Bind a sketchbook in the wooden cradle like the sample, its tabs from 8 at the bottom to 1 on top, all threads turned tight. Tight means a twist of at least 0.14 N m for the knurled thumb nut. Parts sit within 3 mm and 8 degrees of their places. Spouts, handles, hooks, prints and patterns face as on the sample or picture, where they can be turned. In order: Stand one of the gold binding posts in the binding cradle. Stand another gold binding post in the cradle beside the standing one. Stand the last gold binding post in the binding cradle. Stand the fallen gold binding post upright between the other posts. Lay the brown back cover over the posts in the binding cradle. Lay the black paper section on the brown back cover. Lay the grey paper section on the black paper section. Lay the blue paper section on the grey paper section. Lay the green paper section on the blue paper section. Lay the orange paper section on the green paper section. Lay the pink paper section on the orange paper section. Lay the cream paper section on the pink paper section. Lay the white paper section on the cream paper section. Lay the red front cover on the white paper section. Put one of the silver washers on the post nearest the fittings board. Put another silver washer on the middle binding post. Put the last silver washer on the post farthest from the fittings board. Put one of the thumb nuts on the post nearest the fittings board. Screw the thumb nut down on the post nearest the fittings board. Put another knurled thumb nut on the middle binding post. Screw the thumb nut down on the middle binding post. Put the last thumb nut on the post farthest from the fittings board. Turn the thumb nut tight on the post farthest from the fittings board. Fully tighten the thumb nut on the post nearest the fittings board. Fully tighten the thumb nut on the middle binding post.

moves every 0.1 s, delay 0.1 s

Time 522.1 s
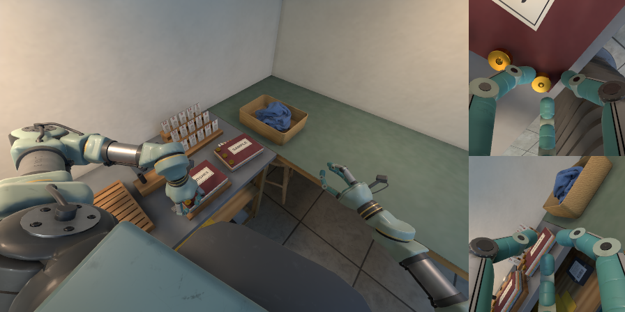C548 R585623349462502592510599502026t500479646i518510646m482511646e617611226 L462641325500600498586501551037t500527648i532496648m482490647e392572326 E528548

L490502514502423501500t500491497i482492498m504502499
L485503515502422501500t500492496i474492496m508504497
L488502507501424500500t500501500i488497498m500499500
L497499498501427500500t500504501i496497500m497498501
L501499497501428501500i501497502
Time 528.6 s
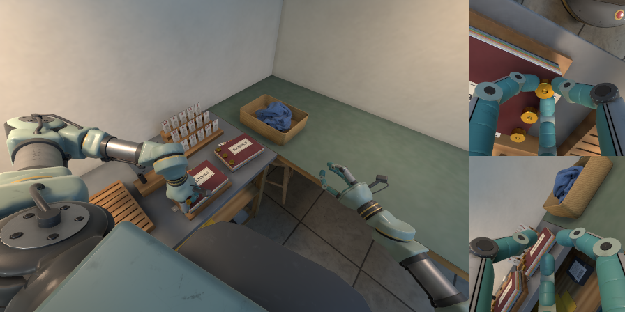C548 R582624348461502592510599502026t500479646i518510646m482511646e616612225 L458643325499600500514500401015t500514645i516491645m488494645e390566325 E528548

hold
hold
hold
L502499500501519499500
L502499500501534499500
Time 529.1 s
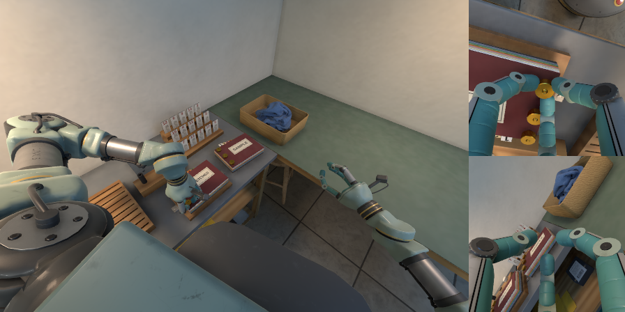C548 R582624348461502592510599502026t500479646i518510646m482511646e616612225 L458643325499600500503500400015t500514645i516491645m488494645e391566325 E528548

L502499500500533500500
L502499500500520500500
hold
hold
hold
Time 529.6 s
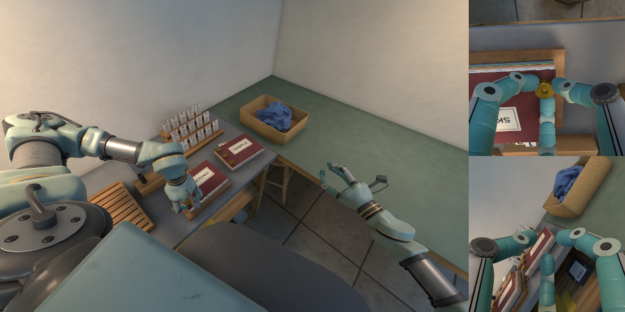C548 R582624348461502592510599502026t500479646i518510646m482511646e616612225 L458643326500600500471500404015t500514645i516491645m488494645e390565325 E528548

hold
L503498500500512500500
L503498500500521500500
L503499499500521500500
hold
L502499499
